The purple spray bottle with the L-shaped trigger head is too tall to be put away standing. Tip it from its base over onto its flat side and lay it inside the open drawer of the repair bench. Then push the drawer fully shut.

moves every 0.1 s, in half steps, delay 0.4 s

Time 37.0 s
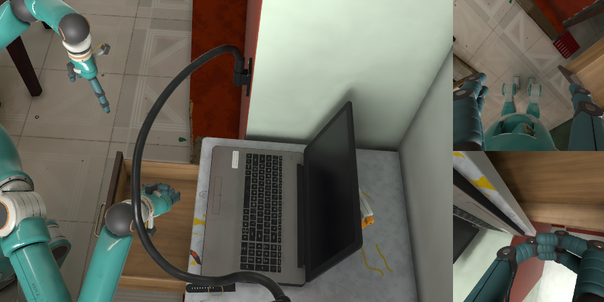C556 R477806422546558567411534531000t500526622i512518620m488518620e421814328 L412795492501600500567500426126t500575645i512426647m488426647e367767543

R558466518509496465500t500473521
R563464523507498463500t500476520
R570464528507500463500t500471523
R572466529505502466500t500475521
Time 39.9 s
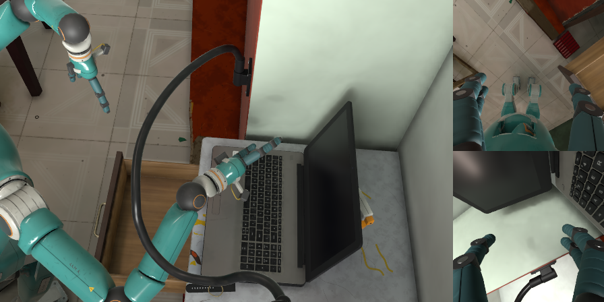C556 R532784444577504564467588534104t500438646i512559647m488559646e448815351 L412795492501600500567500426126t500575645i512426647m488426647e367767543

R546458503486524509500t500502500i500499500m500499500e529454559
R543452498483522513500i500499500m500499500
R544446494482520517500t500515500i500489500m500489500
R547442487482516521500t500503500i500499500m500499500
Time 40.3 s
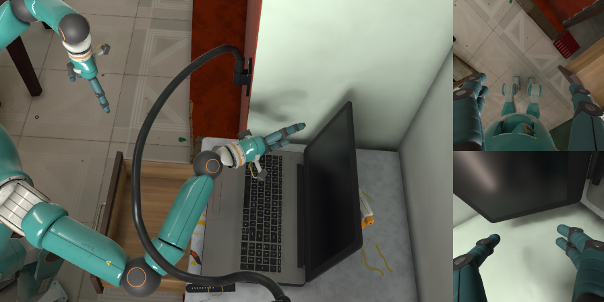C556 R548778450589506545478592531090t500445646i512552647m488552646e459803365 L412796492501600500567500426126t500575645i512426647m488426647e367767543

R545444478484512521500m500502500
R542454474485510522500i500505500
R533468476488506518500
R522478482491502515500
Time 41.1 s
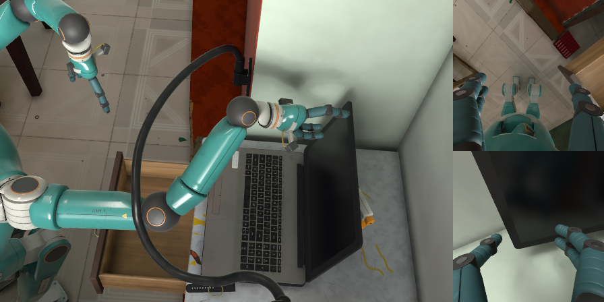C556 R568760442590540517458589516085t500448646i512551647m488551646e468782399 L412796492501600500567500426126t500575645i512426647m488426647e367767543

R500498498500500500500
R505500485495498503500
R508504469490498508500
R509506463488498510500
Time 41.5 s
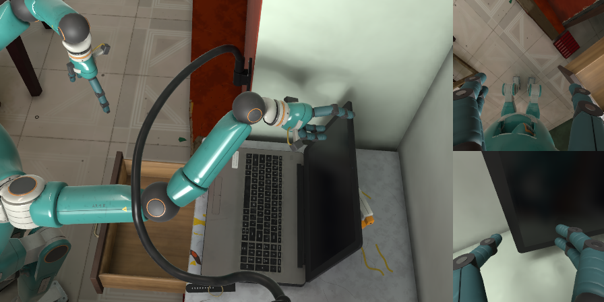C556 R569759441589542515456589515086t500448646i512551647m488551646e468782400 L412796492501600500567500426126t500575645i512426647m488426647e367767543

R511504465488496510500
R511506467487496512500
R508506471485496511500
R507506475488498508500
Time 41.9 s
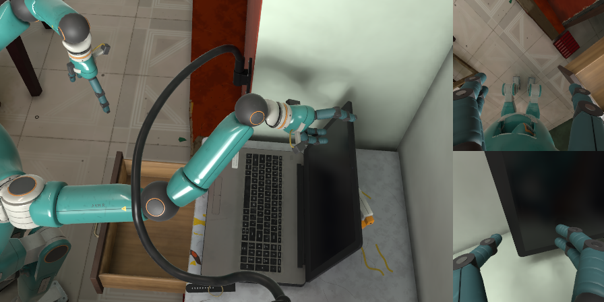C556 R569760437588545515453588511086t500448646i512551647m488551646e468780400 L412796492501600500567500426126t500575645i512426647m488426647e367767543

R506508481491498506500
R503510486491498506500
R500510490493498507500
R497512493495500505500
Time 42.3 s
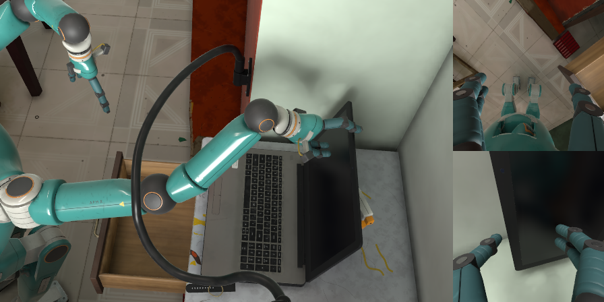C556 R571761430583554513446584501086t500448646i512551647m488551646e467775402 L412796492501600500567500426126t500575645i512426647m488426647e367767543

R496512497495500503500
R494506499
R490502500500500498500
R485500501
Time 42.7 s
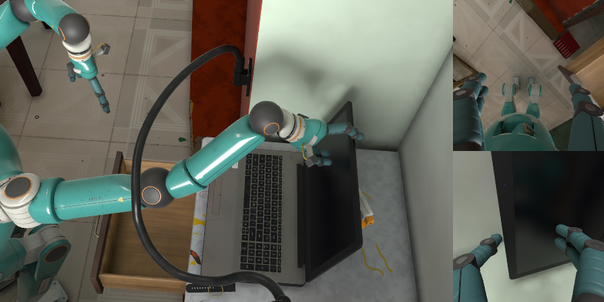C556 R572764427580559510441581495086t500448646i512551647m488551646e466772404 L412796492501600500567500426126t500575645i512426647m488426647e367767543

R484498501500500498500
R479494502501500496500t500506500
R479498502t500507500
Rt500508500
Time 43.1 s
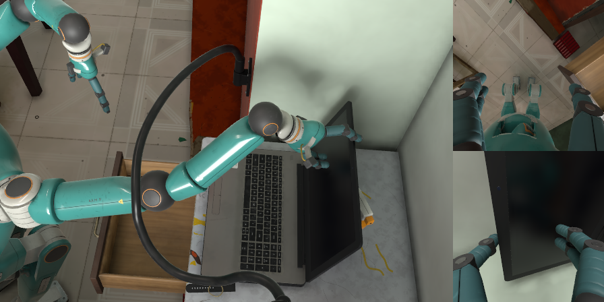C556 R571765426580559509441580493089t500445645i512551647m488551646e466774402 L412796492501600500567500426126t500575645i512426647m488426647e367767543

hold
R500500500
hold
R500498500
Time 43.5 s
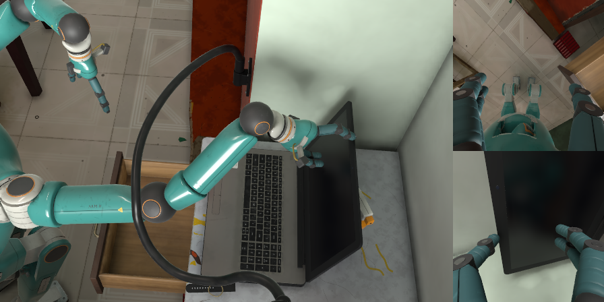C556 R566764426581558509443582493086t500447645i512551647m488551646e467777396 L412795492501600500567500426126t500575645i512426647m488426647e367767543

R500494500t500501501
R498490500t500498501
R500488500500500502500t500497500
R506490499
R508492500500500502500
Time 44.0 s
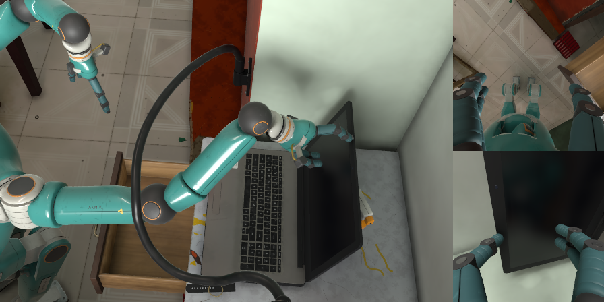C556 R566764426581558509443582494083t500451645i512551647m488551646e467777396 L412796492501600500567500426126t500575645i512426647m488426647e367767543

R510492500500500502500
R510494500
R512498500500500502500
R513500498
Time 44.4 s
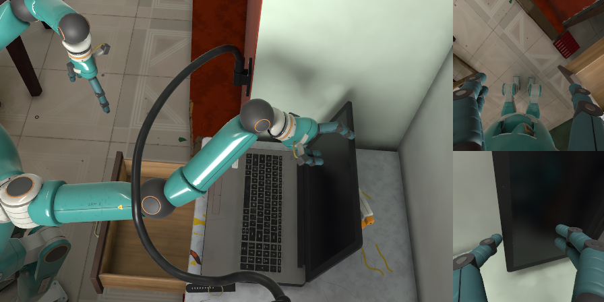C556 R567762426580559509441581493086t500448645i512551647m488551646e466774400 L412795492501600500567500426126t500575645i512426647m488426647e367767543

R510502500500500502500
R511504498
R510504500500500502500
R510504500
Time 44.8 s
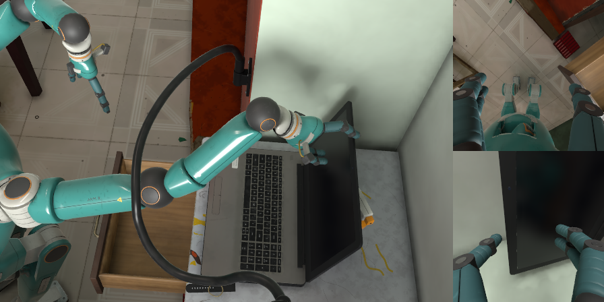C556 R569761426579560509440580493086t500448645i512551647m488551646e466771403 L412795492501600500567500426126t500575645i512426647m488426647e367767543

R508504500
R506508499
R504510499500500502500
R500510500
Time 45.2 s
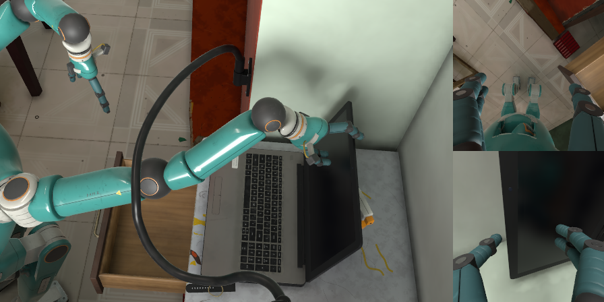C556 R572762426578562509439579493086t500448645i512551647m488551646e464767407 L412795492501600500567500426126t500575645i512426647m488426647e367767543

R498508502
R498510500
R498510500
R498508500
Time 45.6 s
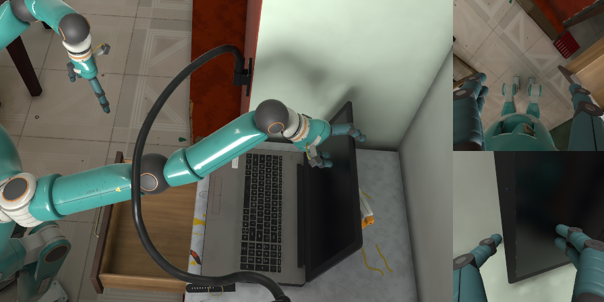C556 R573764426578562509438578493086t500448645i512551647m488551646e464765409 L412796492501600500567500426126t500575645i512426647m488426647e367767543

R498508500
R498508500
R498510500
R496508501t500503501
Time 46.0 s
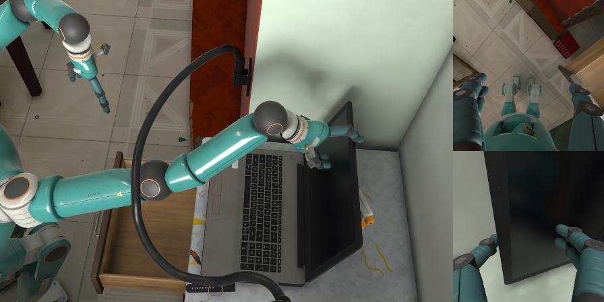C556 R572766426578562509438578493087t500447645i512551647m488551646e465769406 L412795492501600500567500426126t500575645i512426647m488426647e367767543

R494506501t500505501
R492504500t500507501
R492502500t500509501
R500500500500500500500t500511501
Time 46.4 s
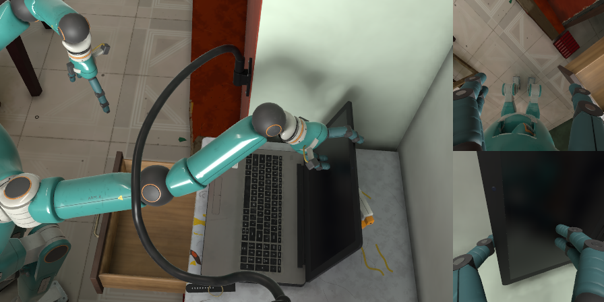C556 R572767426578562509439579493090t500443645i512551647m488551646e466771405 L412795492501600500567500426126t500575645i512426647m488426647e367767543

Rt500514501
Rt500514501
R498504500t500514501
Rt500514500
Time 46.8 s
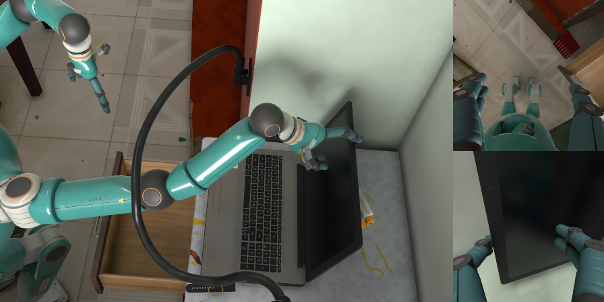C556 R571767426578562509438578493093t500441645i512551647m488551646e466773403 L412796492500600500567500426126t500575645i512426647m488426647e367767543

Rt500515500
R498504502498500502500t500516500
R494506501t500516500
R490508500t500517500
R489508502t500518500
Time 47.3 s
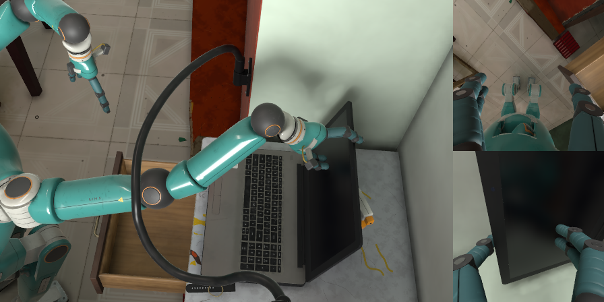C556 R571767426578562509439579493090t500444645i512551647m488551646e466772403 L412796492501600500567500426126t500575645i512426647m488426647e367767543

R487508502t500521501
R485508501t500523501
R485510501t500524500
R487510502t500527500
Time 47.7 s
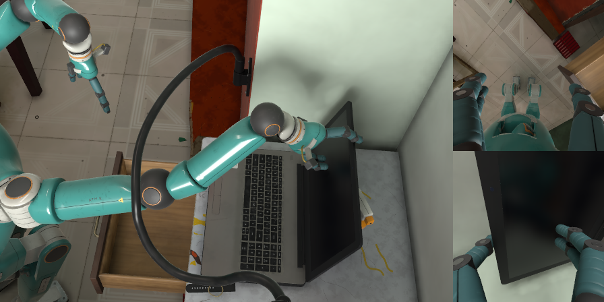C556 R571767426578562509438578493092t500441645i512551647m488551646e466772403 L412796492500600500567500426126t500575645i512426647m488426647e367767543

R500500500500500500500t500528500
Rt500530500
Rt500528499
hold
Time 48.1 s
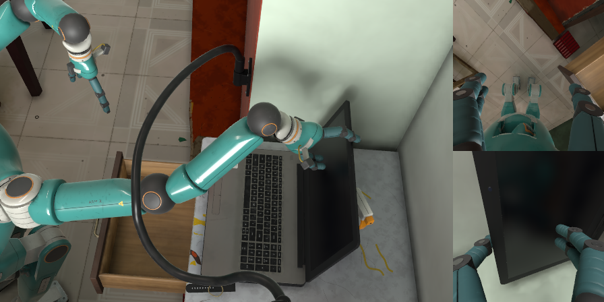C556 R569767426578562509438578493094t500440645i512551647m488551646e466774401 L412796492501600500567500426126t500575645i512426647m488426647e367767543

Rt500526498
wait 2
R492510500502500500500
R485508501504500499500
R480508500505500497500t500526498
R475508501507500495500
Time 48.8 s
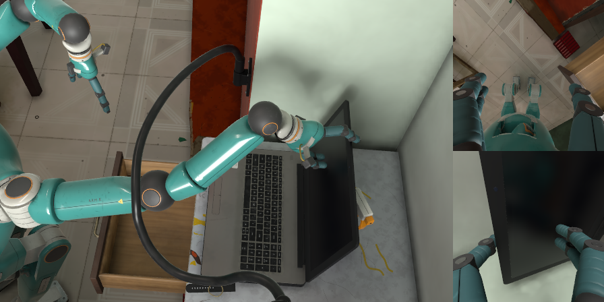C556 R570765426578562509439579494087t500447645i512551647m488551646e466773402 L412796492501600500567500426126t500575645i512426647m488426647e367767543

R471508502507500493500
R467510502508500491500
R467512502508502491500t500526498
R467512504505504493500t500527498
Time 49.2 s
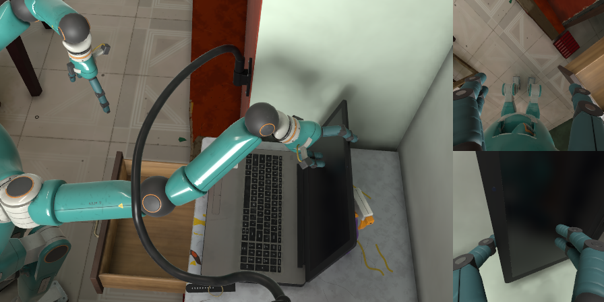C556 R567765427580559511441580496087t500447645i512551647m488551646e467777397 L412796492501600500567500426126t500575645i512426647m488426647e367767543

R469514502505504493500
R471516502505504493500
R475516501503504495500
R480518500503504496500
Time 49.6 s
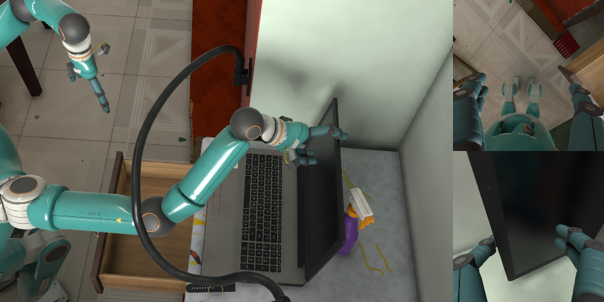C556 R563763427584553514446584501087t500447645i512551647m488551646e466781389 L412796492501600500567500426126t500575645i512426647m488426647e367767543

R488518500
hold
hold
R489518502500504498500
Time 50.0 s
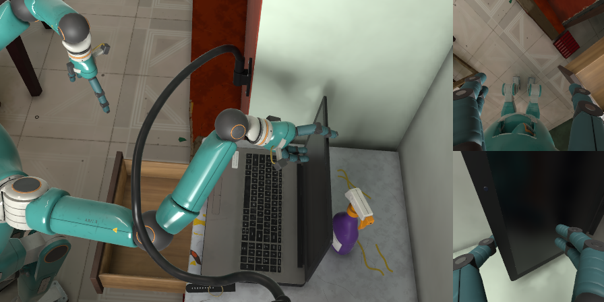C556 R557762428587547514452588505086t500448645i512551647m488551646e465784382 L412796492501600500567500426126t500575645i512426647m488426647e367767543

R481520504503508495500
R472522509504512491500
R465524511505514487500t500516500i500499500m500499500
R458526514505514485500t500514500
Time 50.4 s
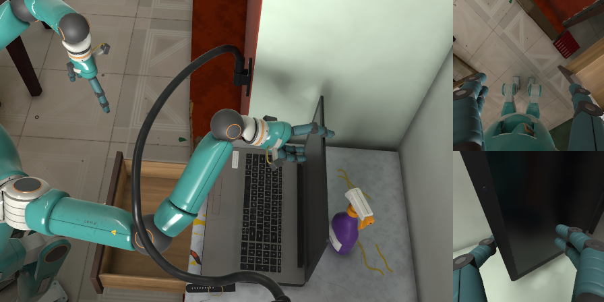C556 R556762429588546513453588506086t500448645i512551647m488551646e464784380 L412796492501600500567500426126t500575645i512426647m488426647e367767543

R456528516505514485500t500508500i500496500m500496500
R455526513505514485500t500511500i500496500m500495500
R455524513503514484500t500520500i500490500m500489500
R453522511503512486500t500532498i500483499m500483499
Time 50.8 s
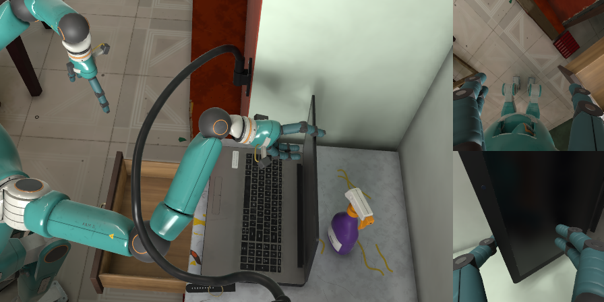C556 R551762430593537507462592511086t500448645i512551647m488551646e463785376 L412795492501600500567500426126t500575645i512426647m488426647e367767543

R451522509502510490500t500535497i500482499m500482499
R451528509499508494500t500536495i500485498m500485498
R453534509498506498500t500526497i500495500m500495500
R455538509499506504500t500514499i500505501m500505501
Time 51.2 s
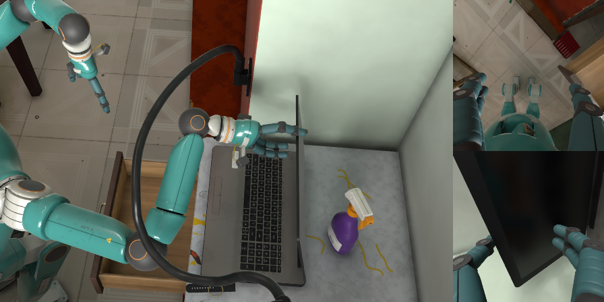C556 R542765432597525498475595518086t500443645i512546647m488545646e462786372 L412795492501600500567500426126t500575645i512426647m488426647e367767543

R458540508t500504501i500508502m500509502
R458542508498502508500i500507501
R458542506498502508500t500503500i500499500m500499500
R460540506501502506500t500514499i500491499m500491499
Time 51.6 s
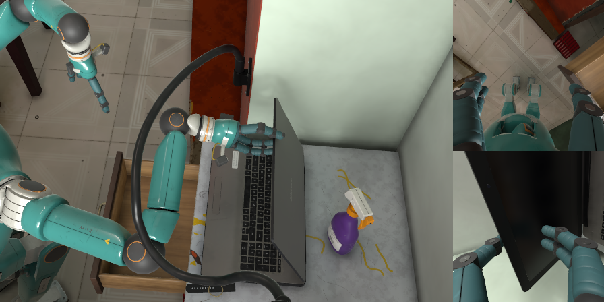C556 R531766432598518492483597520051t500459645i512528645m488527645e461786370 L412795492501600500567500426126t500575645i512426647m488426647e367767543

R462542505t500526497i500484497m500483497
R462542505t500536493i500479494m500479494
R467544504t500536492i500483495m500483495
R475546505500498502500t500529493
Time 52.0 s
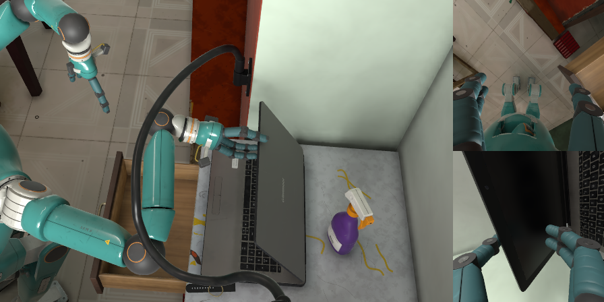C556 R521773433597522490480596521067t500450646i512534647m488534647e461787370 L412795492501600500567500426126t500575645i512426647m488426647e367767543

R480540506t500501502i500514504m500515504
R487526505t500494504i500517505m500518505
R495518503t500495503
Rt500500502
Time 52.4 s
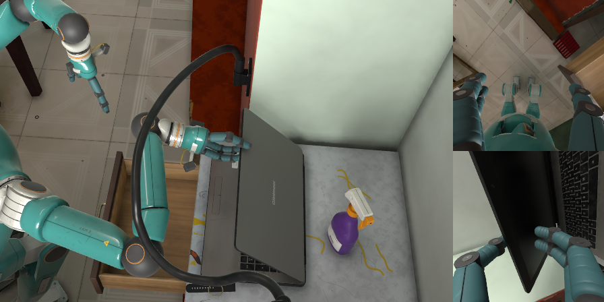C556 R514778434597522490480596522029t500469643i512515642m488515642e460787369 L412795492501600500567500426126t500575645i512426647m488426647e367767543

Rt500503501
Rt500502499i500500501m500500501
R498514502500498502500t500509497i500495499m500495499
R489522502t500517496i500489498m500489498
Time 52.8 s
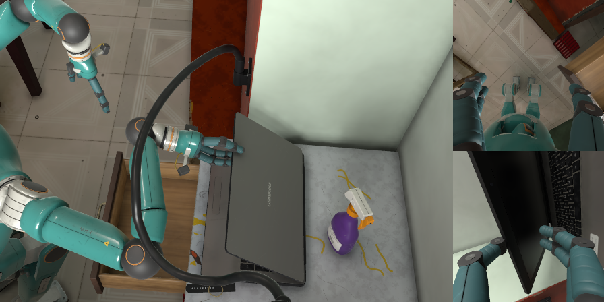C556 R511782434597522491480596521045t500465646i512527646m488527646e460787368 L412795492501600500567500426126t500575645i512426647m488426647e367767543

R482530500499498504500t500528492i500483495m500483495
R477536502499496504500t500530491i500483495m500483495
R477542504499496504500t500526491i500487496m500487496
R475544505501496506500t500518494i500496499m500496499e497500493
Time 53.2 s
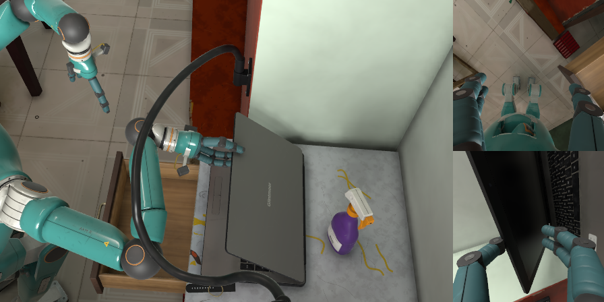C556 R511783434597522491480596521049t500462646i512528647m488529647e460787367 L412795492501600500567500426126t500575645i512426647m488426647e367767543

R474546507502496511500t500517495i500494500m500494500e497494495
R476544505502496513500t500513496i500498501m500498501e498502498
R479542504499496514500t500517494i500495499m500495499e499506496
R481540502501498516500t500513495i500499500m500499500e500506500
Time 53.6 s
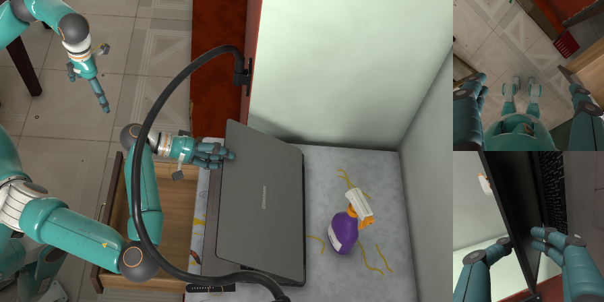C556 R507788434597524493478595521014t500479643i512510642m488510641e459787366 L412795492501600500567500426126t500575645i512426647m488426647e367767543

R483538503501498516500t500512496i500500501m500500501e500506500
R485534503499498516500t500510497e500502500
R487530502500500512500t500508498i500503502m500503502
R492524500500500510500t500501501i500511504m500511504
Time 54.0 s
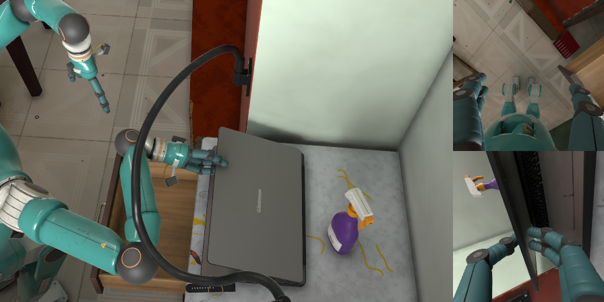C556 R502796435595531495471593521008t500481643i512506642m488506642e458786364 L412795492501600500567500426126t500575645i512426647m488426647e367767543

R494520501t500502501m500510504
R496516499499500506500t500504500
Rt500507499
Rt500510498
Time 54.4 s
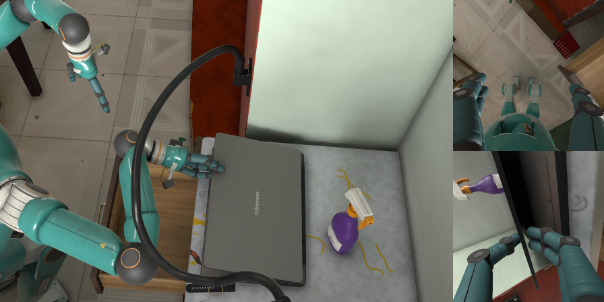C556 R500802435591540495462590522011t500479645i512507643m488508643e458786364 L412795492501600500567500426126t500575645i512426647m488426647e367767543

Rt500511497
Rt500513497
R502510500t500508497i500506500m500506500
R501502506503498505500
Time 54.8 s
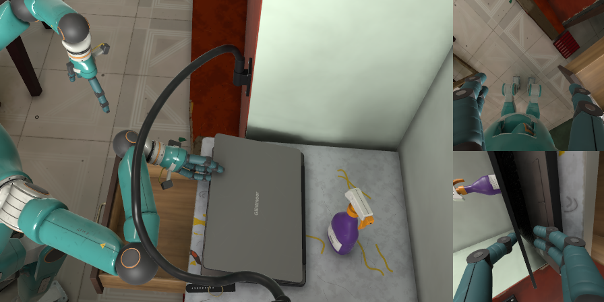C556 R499803435591542496460589522024t500475647i512516646m488516647e458786364 L412795492501600500567500426126t500575645i512426647m488426647e367767543

R499494514505496505500t500507497
R495488527509492504500t500507497m500502500
R490486539513490505500
R489486547517488507500
R486484552519486508500t500497500i500503500m500503500
R481478555523486509500t500493501e514514523
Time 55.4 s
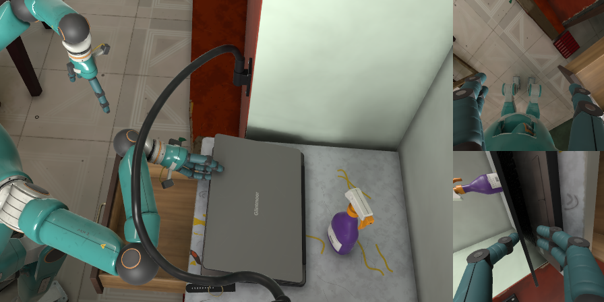C556 R499803436590544497458588523026t500478646i512521646m488522647e458787365 L412795492501600500567500426126t500575645i512426647m488426647e367767543

R476472556527486509500t500491502m500503500e509494518
R474468550526486511500t500491501i500504500m500504500
R474466538526488511500t500494501
R479468524522490511500t500494500i500505500m500505500
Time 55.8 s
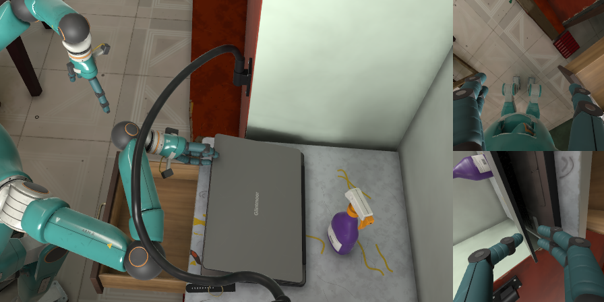C556 R496800446587548511451582529023t500483644i512523646m488522647e461792370 L412795492501600500567500426126t500575645i512426647m488426647e367767543

R485470515519492508500
R491482506
R498496502
hold
